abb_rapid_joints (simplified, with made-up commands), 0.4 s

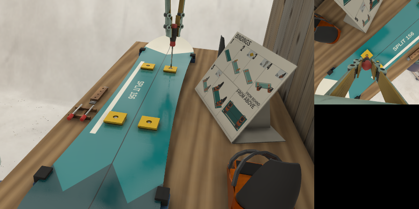R joints 54 40 75 -3 64 89, 544 -737 189, -3 -3 -100, -61 79 -1, 32. Torso joints 20. Base. Camera -764 -834 483, 88 10 -46, 14 -99 7
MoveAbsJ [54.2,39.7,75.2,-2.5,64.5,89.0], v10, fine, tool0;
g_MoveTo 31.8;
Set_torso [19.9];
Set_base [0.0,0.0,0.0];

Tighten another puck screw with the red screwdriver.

MoveAbsJ [54.6,38.6,77.3,-1.7,62.2,51.3], v30, fine, tool0;
g_MoveTo 23.6;
Set_base [0.0,-0.1,0.0];
